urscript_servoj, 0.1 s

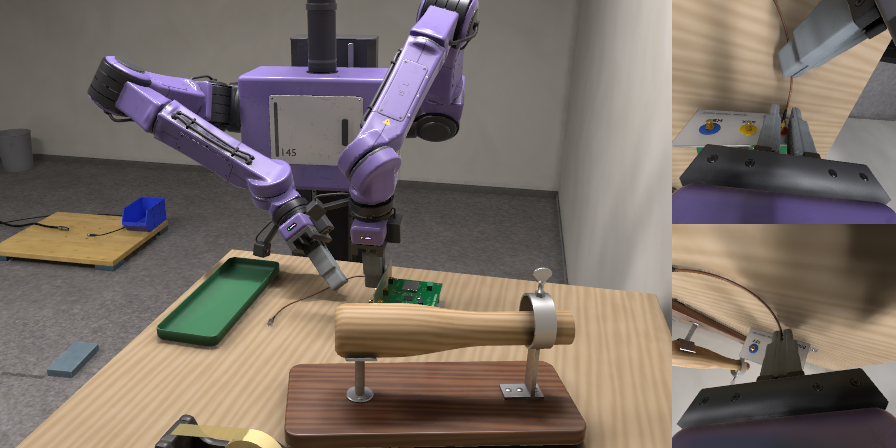R joints 111 20 59 114 34 32 -148, 480 102 30, 43 63 -65, -88 16 -44, 2. L joints 141 5 18 94 5 -73 127, 487 168 47, -22 3 -98, -97 8 22, 15. Torso joints 622. Camera 1478 275 511, -92 -16 -35, -17 99 -1
servoj([1.9322, 0.3464, 1.0240, 1.9833, 0.5960, 0.5511, -2.5805]) # right
rq_move(250) # right
servoj([2.4527, 0.0833, 0.3057, 1.6418, 0.0868, -1.2822, 2.2161]) # left
rq_move(214) # left
set_torso([0.622])

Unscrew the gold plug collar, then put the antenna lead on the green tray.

servoj([1.9357, 0.3448, 1.0249, 1.9836, 0.6007, 0.5505, -2.5815]) # right
rq_move(248) # right
servoj([2.1981, 0.0124, 0.2897, 1.2592, 0.4391, -1.8833, 2.3637]) # left
set_torso([0.621])
